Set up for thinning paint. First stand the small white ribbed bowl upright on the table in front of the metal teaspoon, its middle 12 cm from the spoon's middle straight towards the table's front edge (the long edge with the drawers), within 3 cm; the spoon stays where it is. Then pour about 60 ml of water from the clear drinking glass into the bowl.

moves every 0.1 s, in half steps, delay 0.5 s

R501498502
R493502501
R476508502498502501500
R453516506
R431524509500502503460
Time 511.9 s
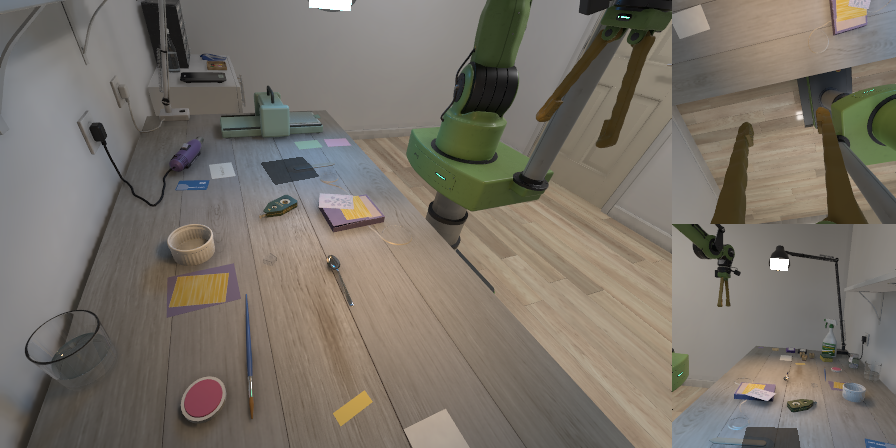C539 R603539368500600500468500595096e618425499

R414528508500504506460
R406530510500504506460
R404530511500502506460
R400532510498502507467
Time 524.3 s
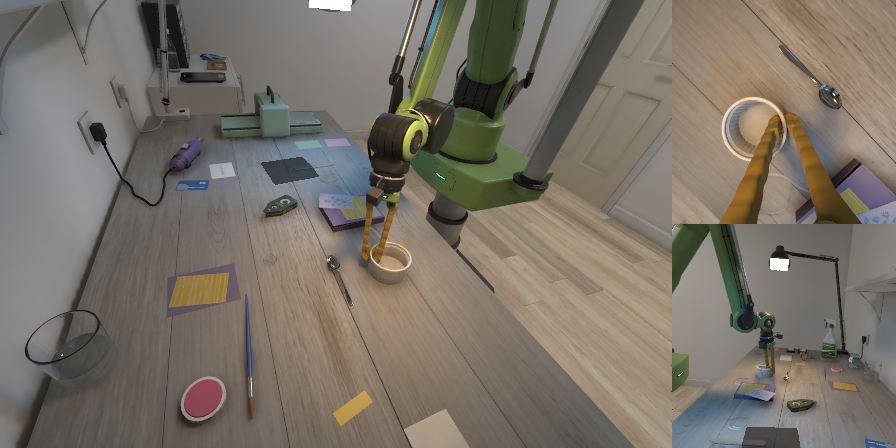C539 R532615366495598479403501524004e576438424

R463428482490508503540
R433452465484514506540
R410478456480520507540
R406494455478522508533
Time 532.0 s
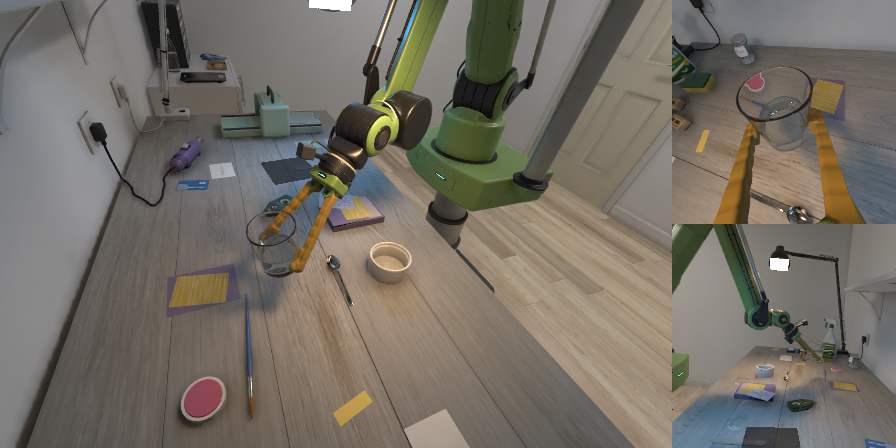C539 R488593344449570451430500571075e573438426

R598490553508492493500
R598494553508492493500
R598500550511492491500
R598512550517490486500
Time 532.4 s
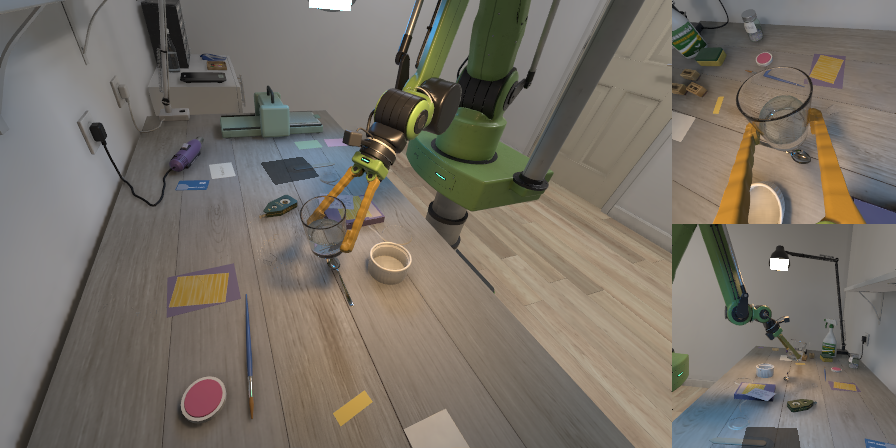C539 R509591355454575452427500568075e584432434

R593524549521490482500
R574536540526492478500
R557542530530494477500
R545542522530494477500
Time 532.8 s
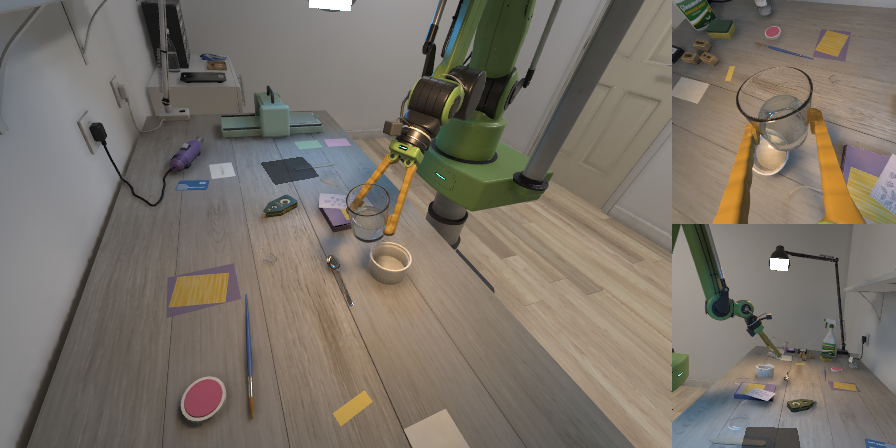C539 R529590367460579454423499564075e595426444

R537534518529496478500
R523520512527498479500
R511506506524498485500
R505500503516498488490
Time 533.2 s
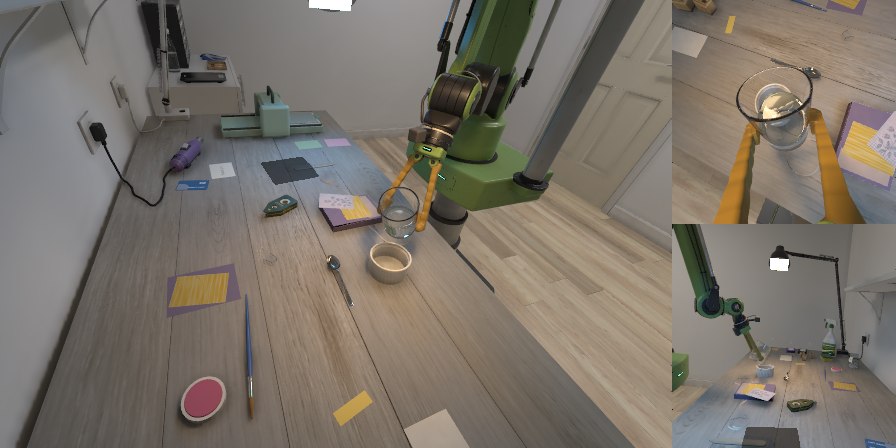C539 R547597377474590466420499559075e601425449

R503498500510500494500
R502496499506502498500
R503496500502500499500
hold
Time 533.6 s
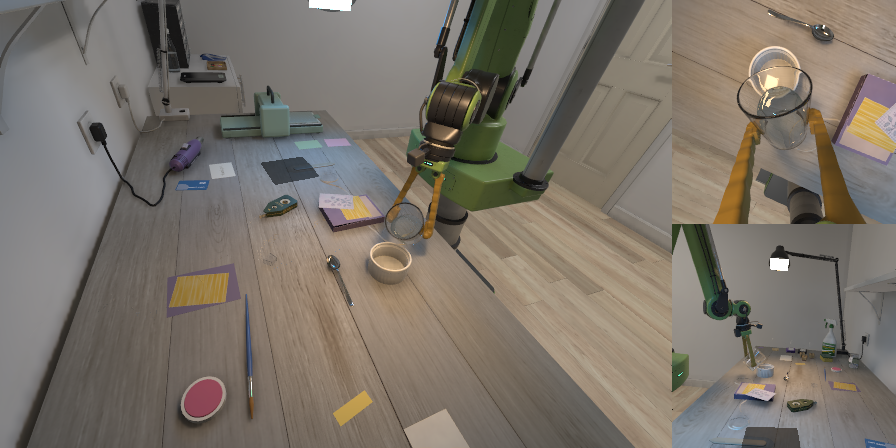C539 R553604380489598485418500557073e598427442

hold
hold
hold
hold
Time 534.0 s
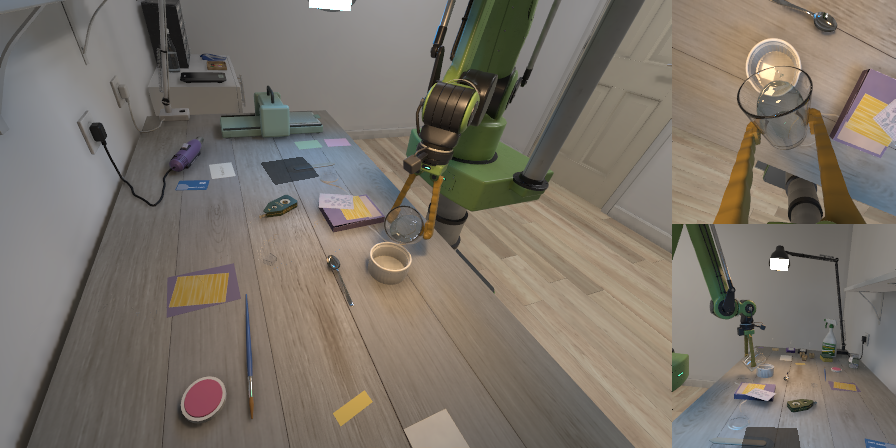C539 R554604380494600492418499557073e596427440

hold
R502498499
hold
hold
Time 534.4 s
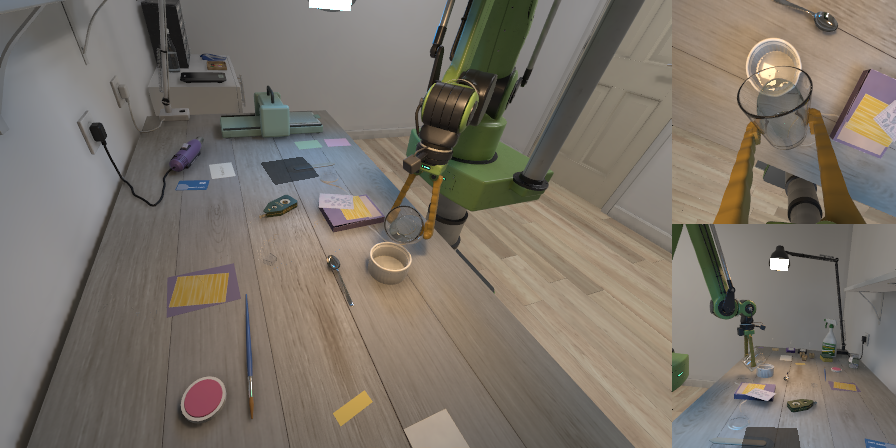C539 R554604381494599492418500557073e596427440

hold
hold
hold
hold
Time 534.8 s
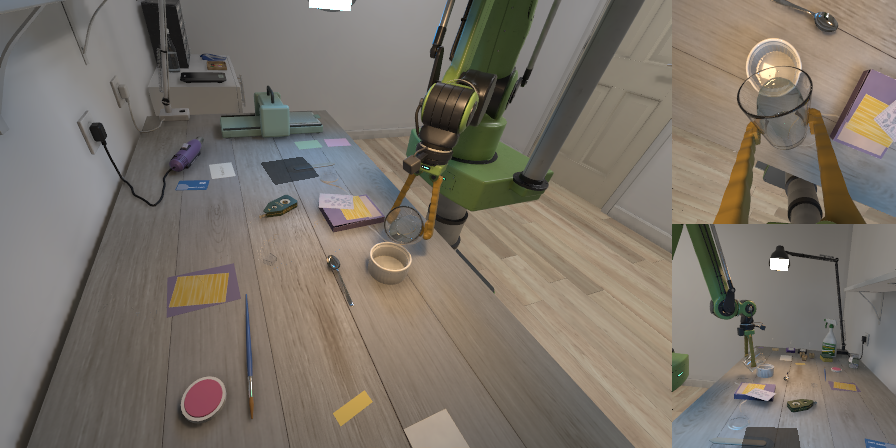C539 R553604380494599492418500557073e596427440

hold
hold
hold
hold
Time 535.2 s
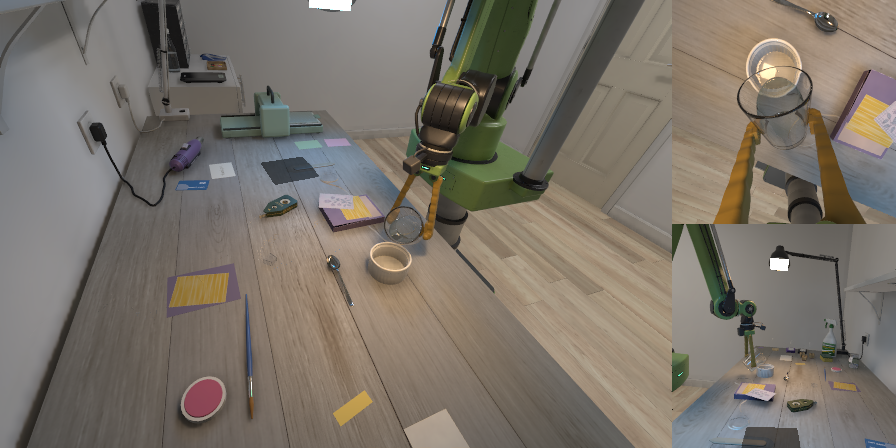C539 R553604380494599492418500557073e596427440

R505490503509500495500
R508484506515500490500
R507484505519500486500
R504488505521500485500
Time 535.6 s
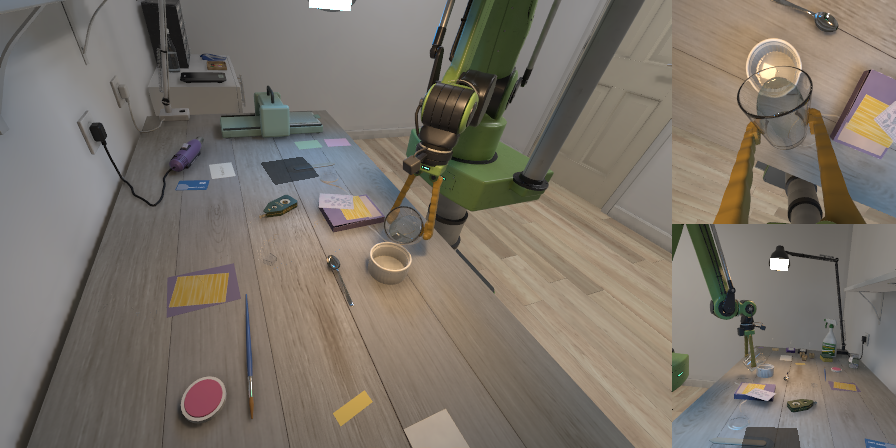C539 R553604380494599492418500557073e596427440

R503492500524500485500
R502490499524500485500
R500490497521500485500
R500490497518502487500
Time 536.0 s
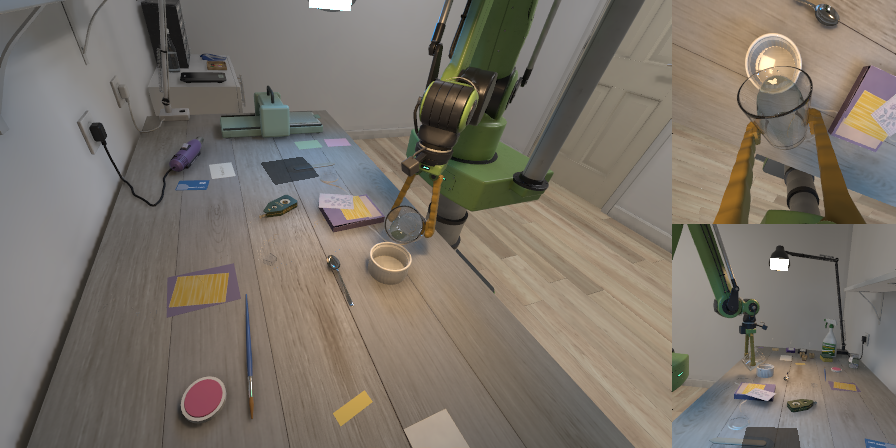C539 R554602381499600500418500557073e596427440

R500492497515500490500
R500492497513500491500
R500492497510500494500
R500494497507500496500
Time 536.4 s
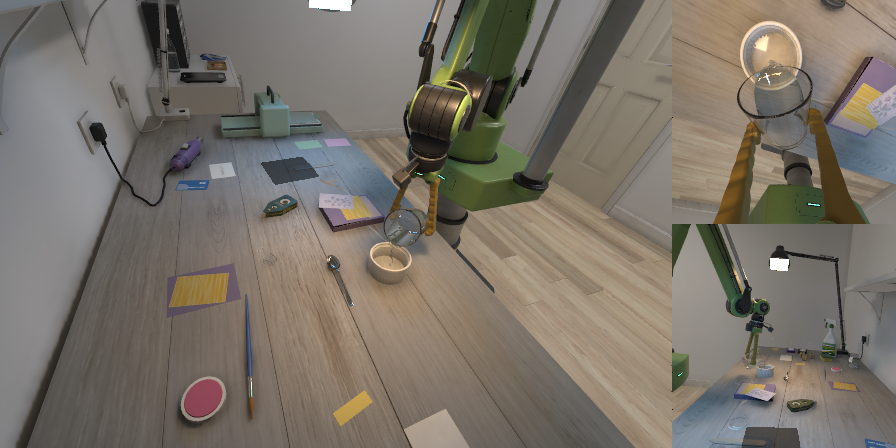C539 R554601381511598517418499557073e593429434

R500494497505500496500
R500496497503500497500
R500496497
hold
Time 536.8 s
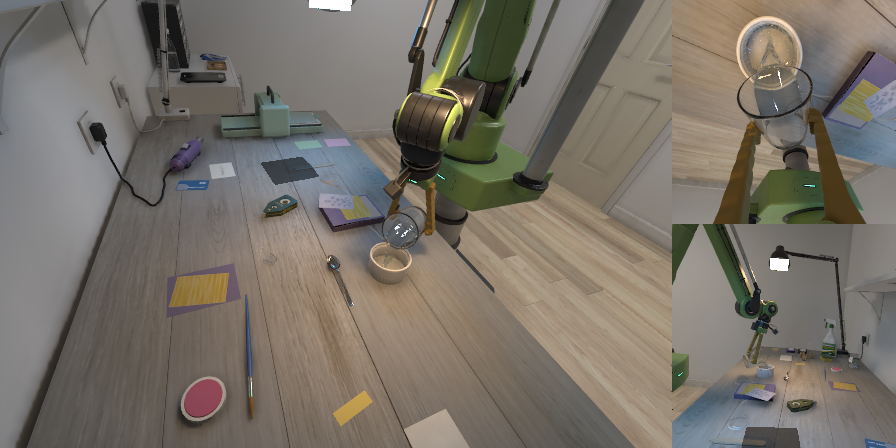C539 R554600381519594528418500557073e589432429

R500496497
R500496497498500501500
R500498497488500508500
R499500498479500515500
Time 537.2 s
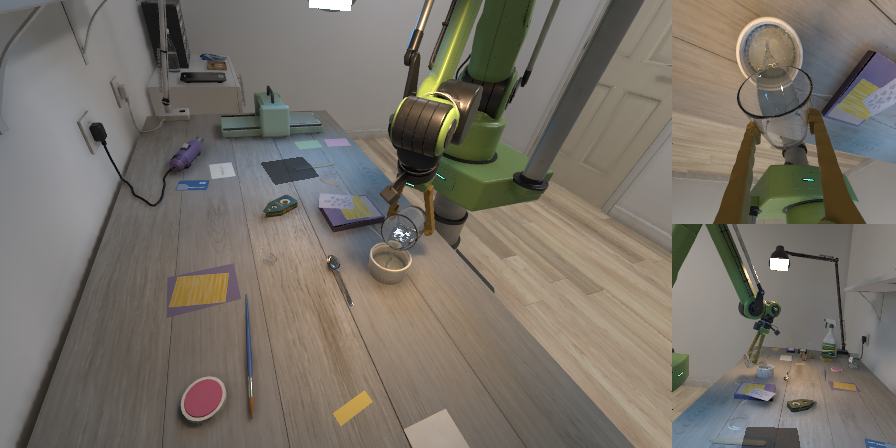C539 R554599380521593531418500557073e587434426

R501500502473500521500
R502502499469500522500
R503502500467500523500
R504500502469500522500
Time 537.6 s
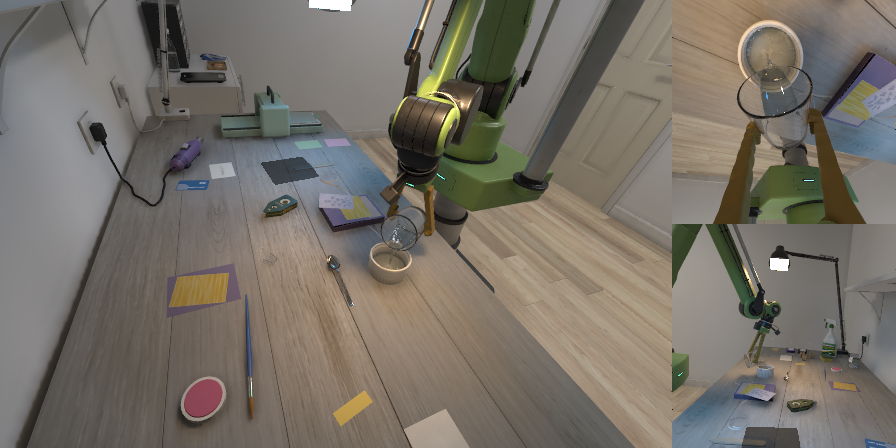C539 R553599379520593530418500557073e587434426

R504500505473500518500
R505502506479500515500
R504502505488500510500
R504498502495500504500
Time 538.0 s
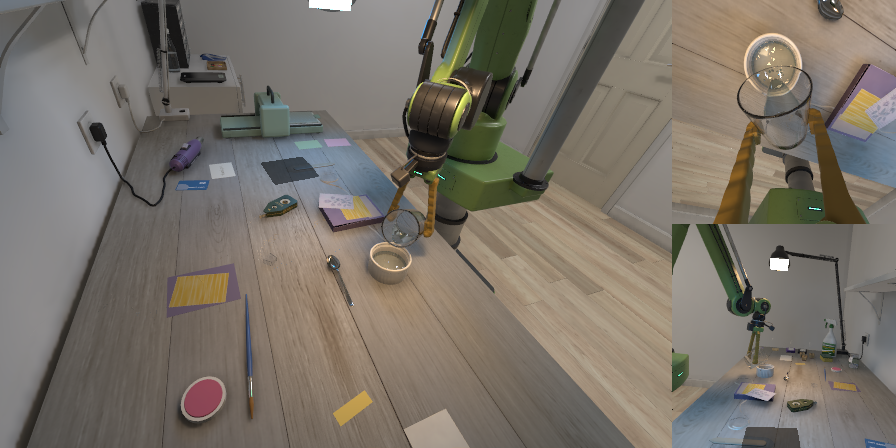C539 R553601379506599509418500557072e593429435

hold
hold
hold
hold
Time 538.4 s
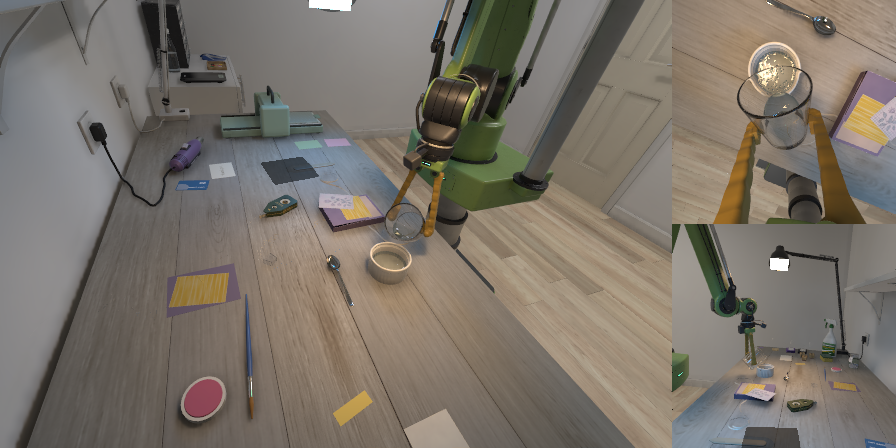C539 R553602380493599491418499557072e598426442

hold
hold
R502498499495500504500
R502498499490500506500
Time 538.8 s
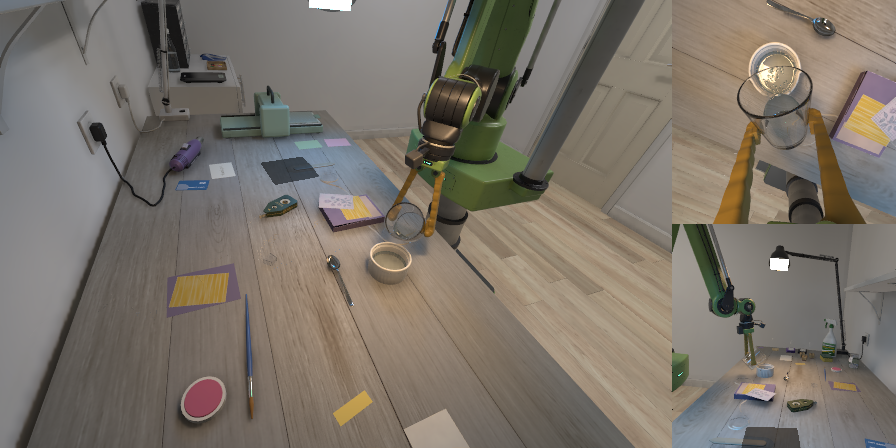C539 R554602380493599490418500557072e598426443

R500498500484500512500
R495494497477500517500
R485478489473502521500
R472464482471504522500
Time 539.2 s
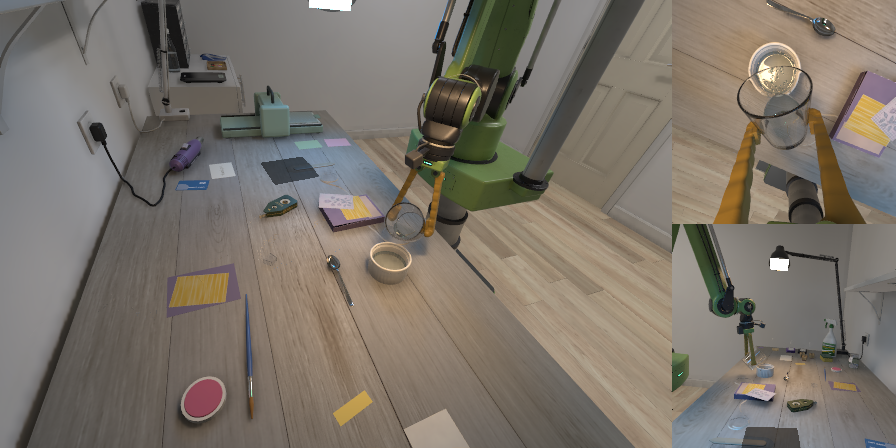C539 R553602380492599490418500557072e598426443

R455452475471506522500
R442450466471506522500
R425460459474508519500
R413474451479510515500
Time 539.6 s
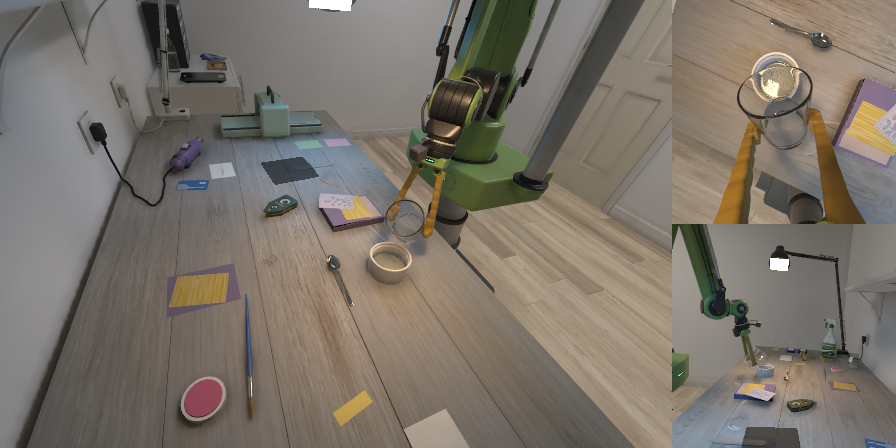C539 R552602379483596476418500557072e599426444

R403488446485510513500
R405496448491510511500
R405502448492508509500
R405502448492508507500
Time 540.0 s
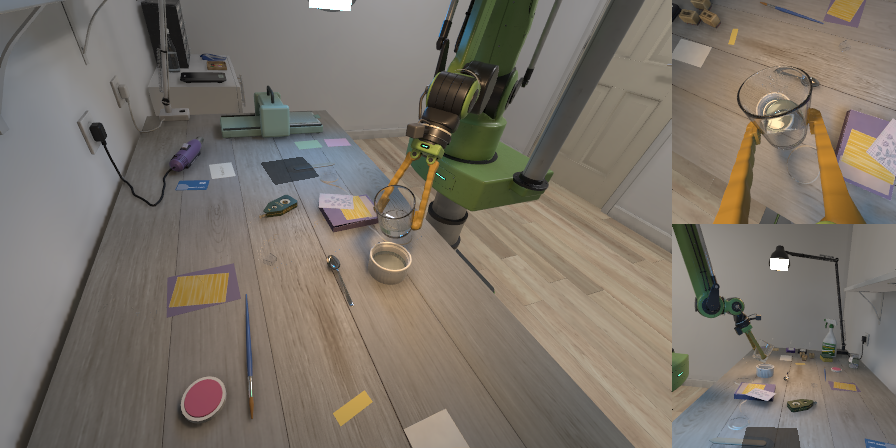C539 R541592373468585458421500561072e602424450

R405502448492508507500
R406504449495506507500
R403504449495506507500
R405502448494506508500
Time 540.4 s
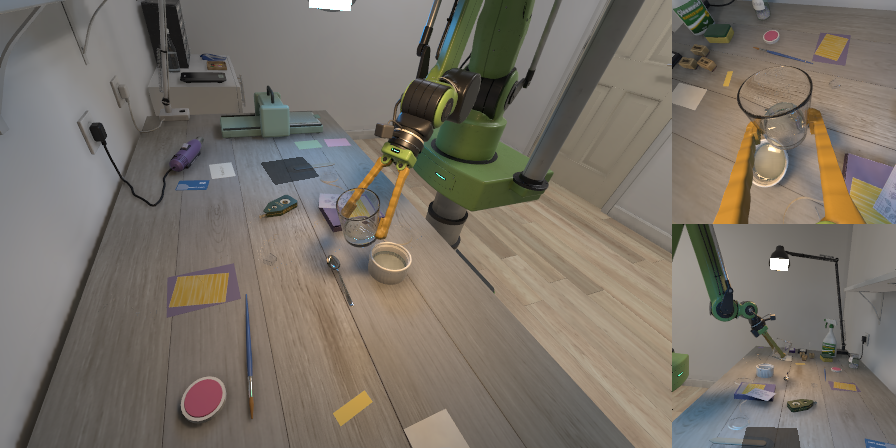C539 R520591361458578453425500566072e593427442

R405502448494506508500
R406504449492506507500
R405504448492504507500
R405504448495504507500
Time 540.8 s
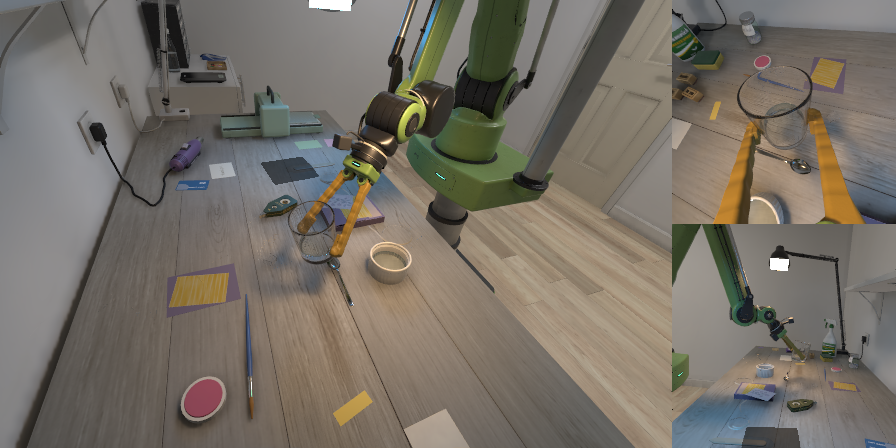C539 R499593350453574451428500569072e581433433

R406502449495504507500
R407502448494504508500
R407502448494504508500
R406504449492504507500
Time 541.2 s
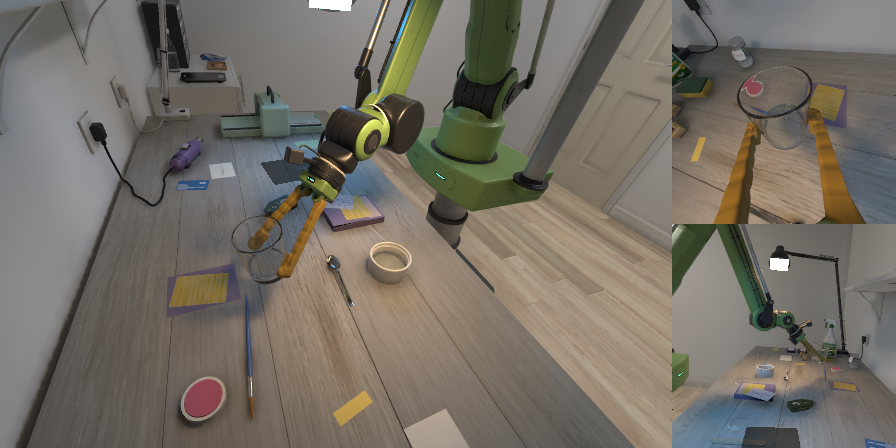C539 R478594338448569450431500572072e570440425

R406504449492504507500
R407502451494504508500
R413506451495504507500
R418512454495502507500
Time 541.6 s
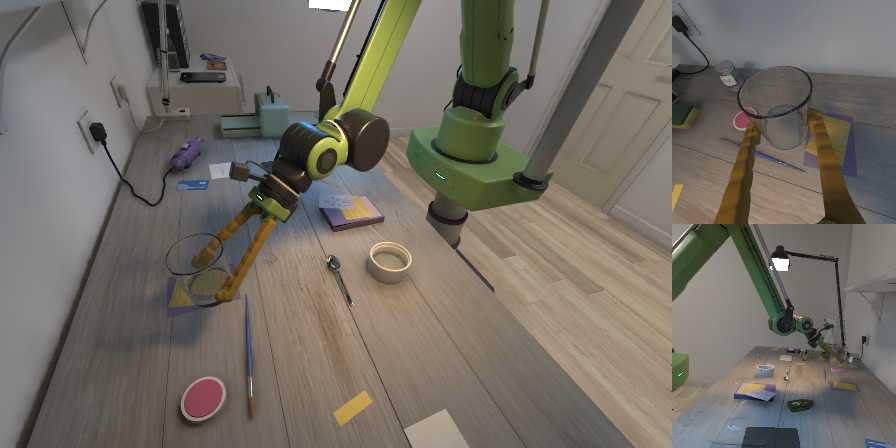C539 R457596327443565449433499574072e560448418

R430522462495502507500
R443534470
R458548478497502503500
R470554484
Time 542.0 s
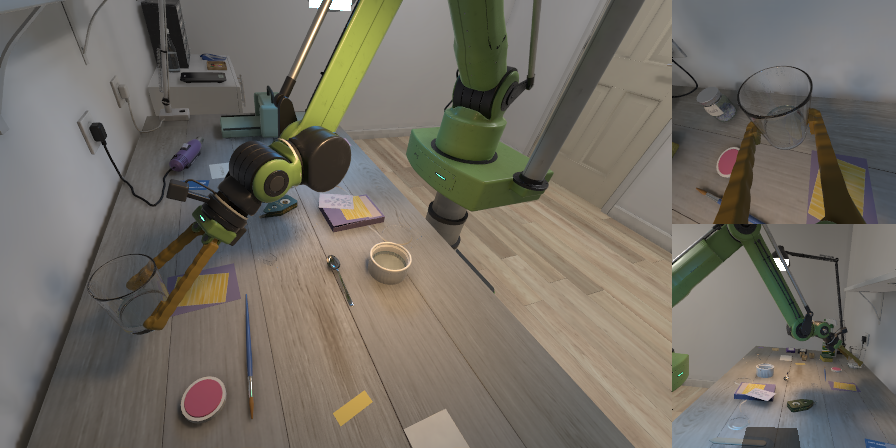C539 R436597315439560448435500576072e550459412

R484546490
R492534494
R497516497
hold
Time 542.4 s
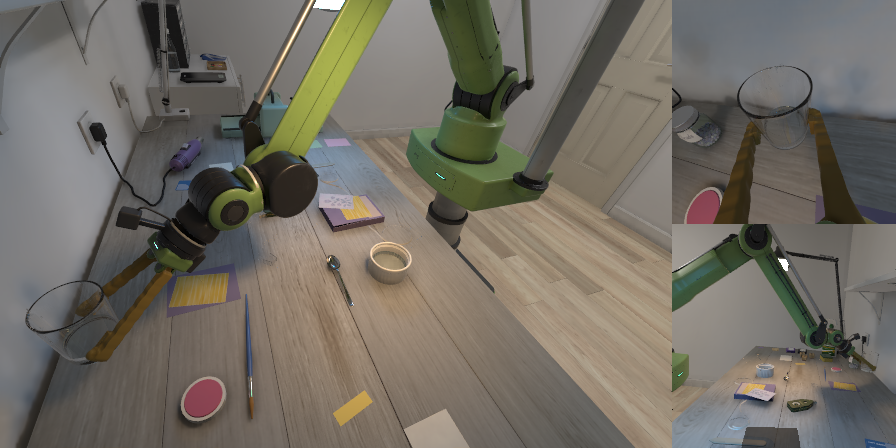C539 R422605307437557447436499577072e541471406

hold
hold
hold
R501494502
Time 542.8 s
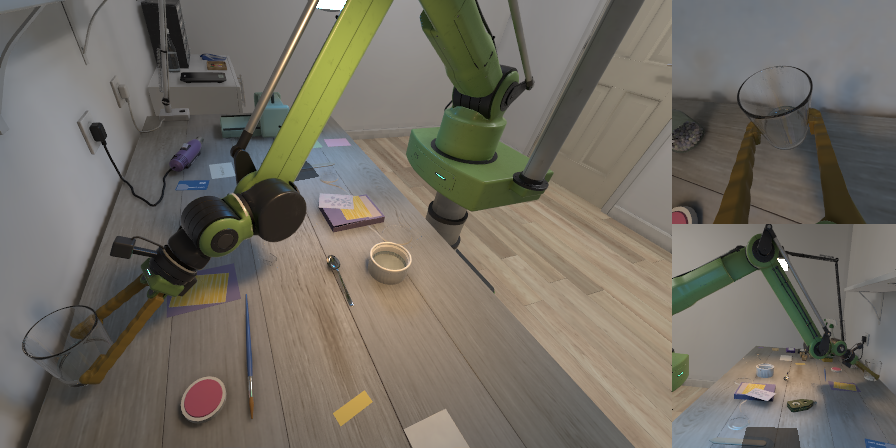C539 R418614305436556447436500577072e535481402

hold
R501494502
hold
hold
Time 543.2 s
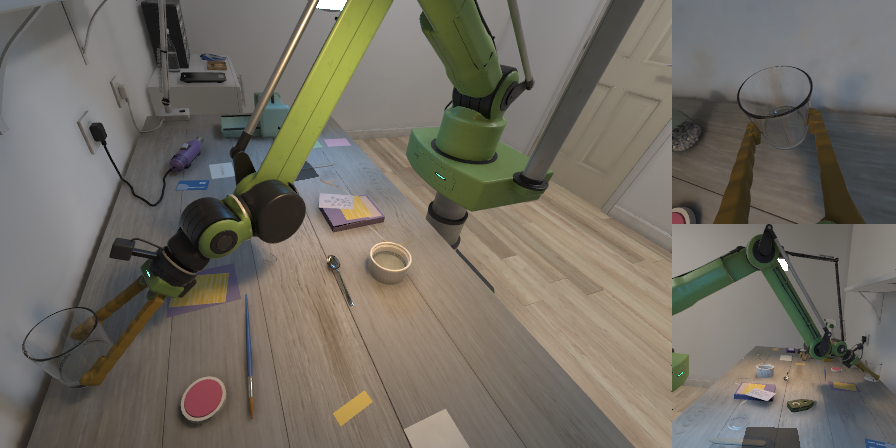C539 R418615305436556447436500577072e535481402

hold
R503498500
R503502500
R503506500
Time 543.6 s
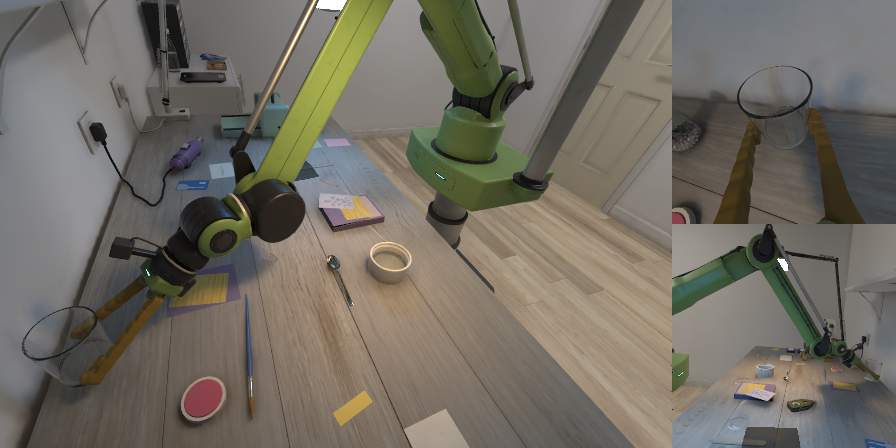C539 R418614305436556447436500577072e535481402

R501506502
R501506502
R503506500
R501496502
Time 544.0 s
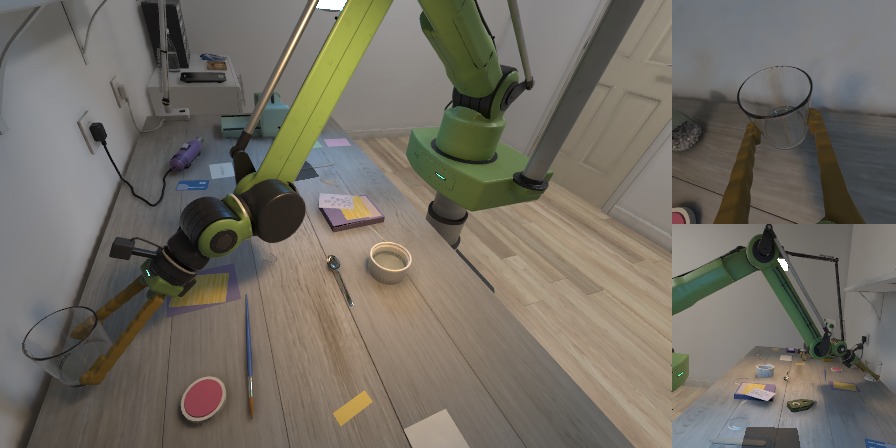C539 R418615305436556447436500577072e535481402

hold
hold
hold
hold
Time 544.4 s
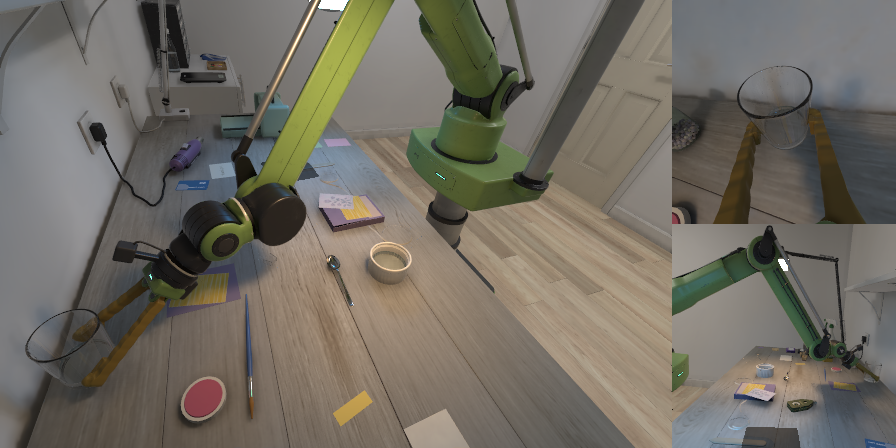C539 R418616305436555447436499577072e535482401

hold
R502498499500500500523
R503496500
R512488508
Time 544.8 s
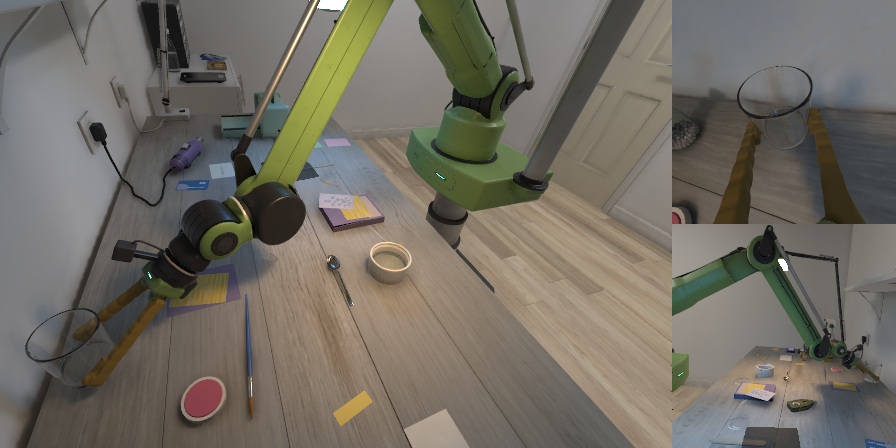C539 R418616305436556447436500577072e535482402

R525476520
R542462533
R552450542
R559438547
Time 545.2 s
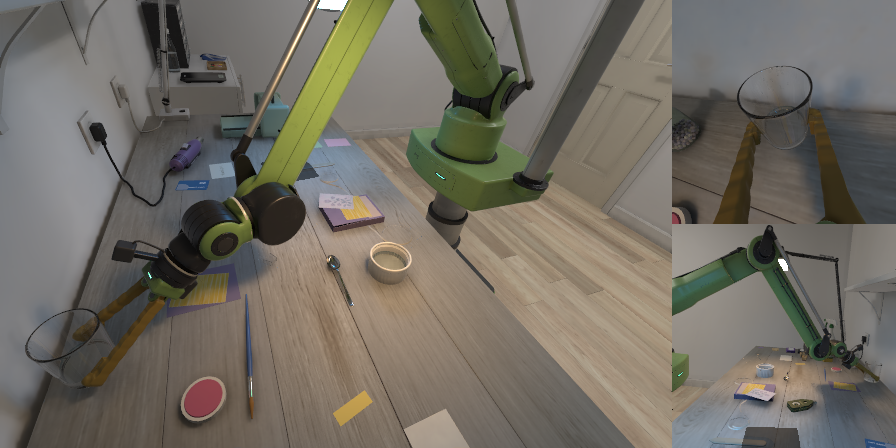C539 R418616305436556447436500577075e535482401

R560434548
R553432544
R544436536
R533448527
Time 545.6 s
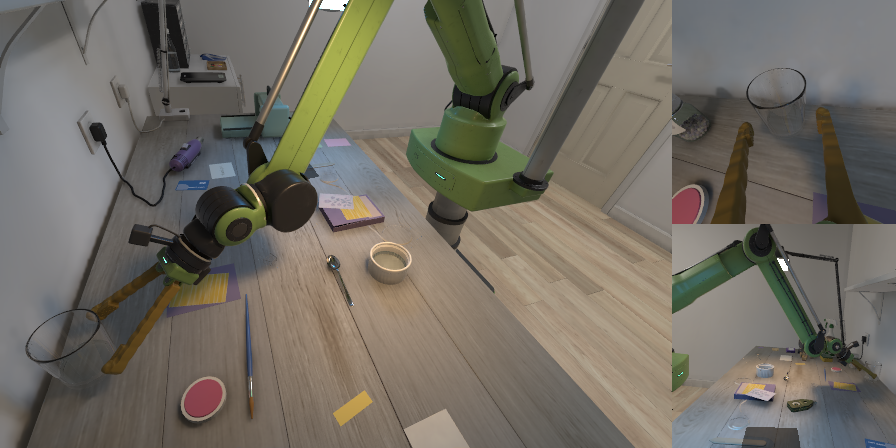C539 R424610311436556447436500577096e538476404

R523464517
R511482506
R504494502
hold
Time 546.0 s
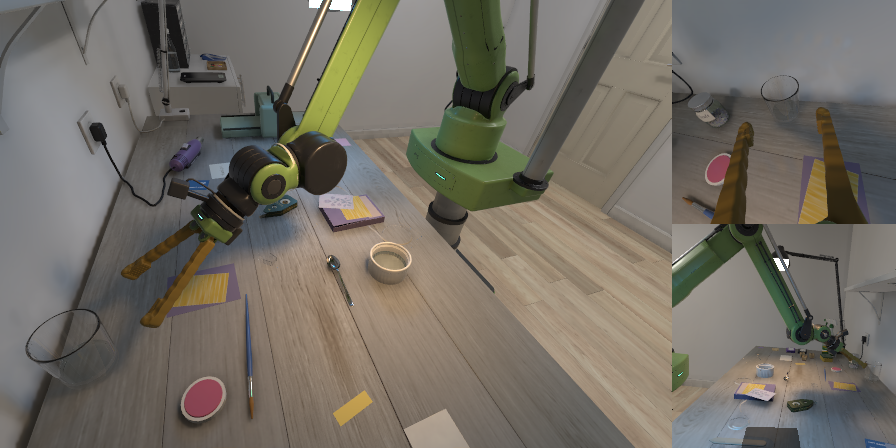C539 R436596321436556447436500577096e547460412

hold
hold
hold
hold
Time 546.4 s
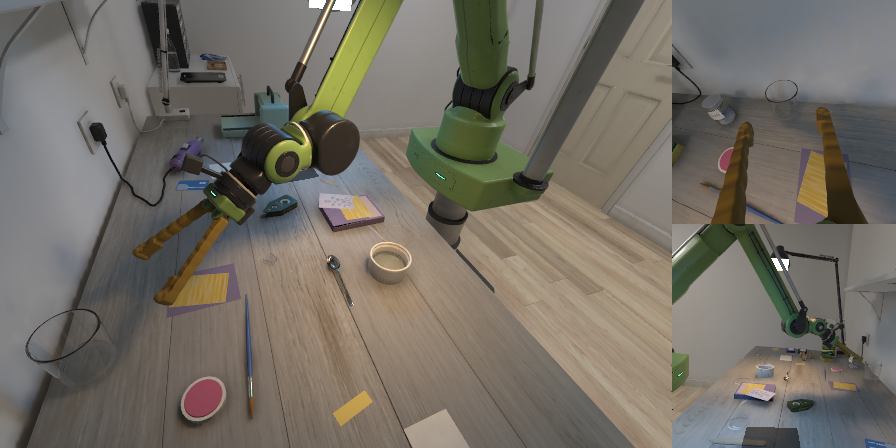C539 R440590324436556447436500577096e553453417

hold
hold
hold
hold
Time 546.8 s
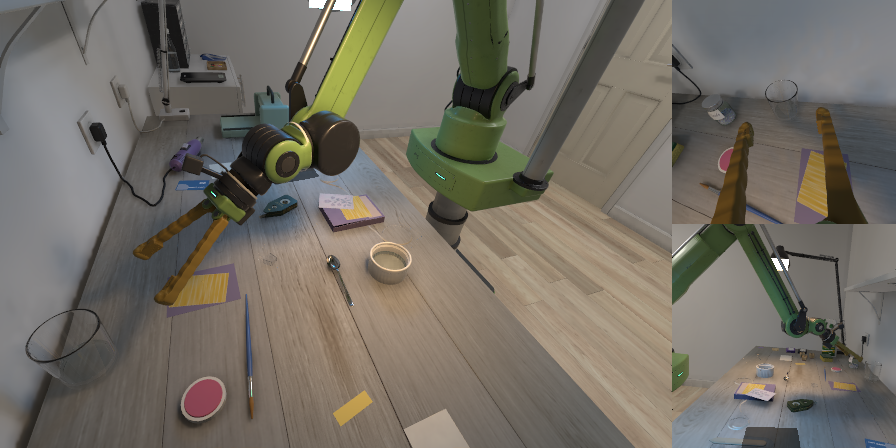C539 R440590324436556447436500577096e553453417

hold
hold
hold
hold
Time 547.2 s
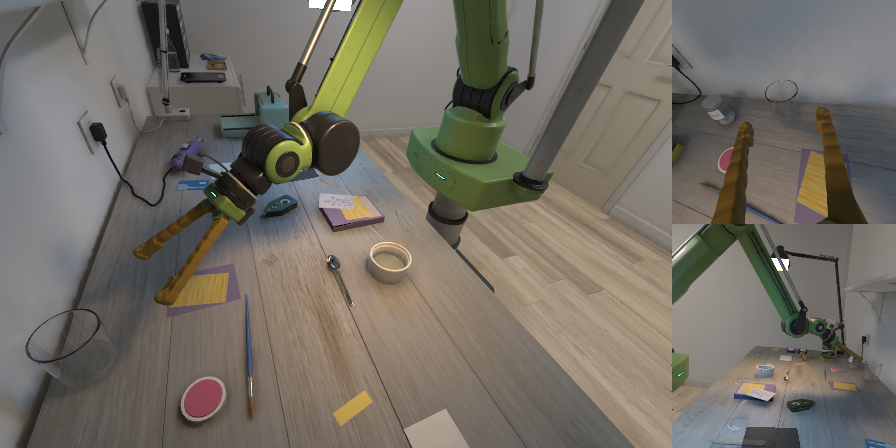C539 R440590324436556447436500577096e553453417

hold
hold
hold
hold
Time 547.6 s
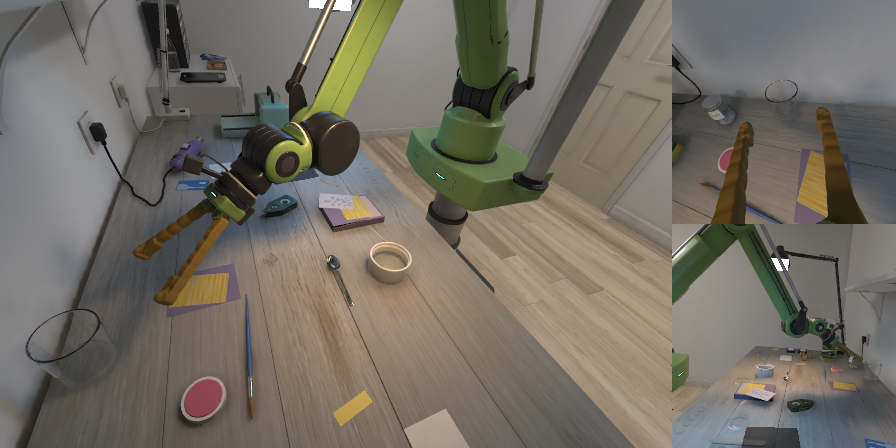C539 R440590324436556447436500577096e553453417

hold
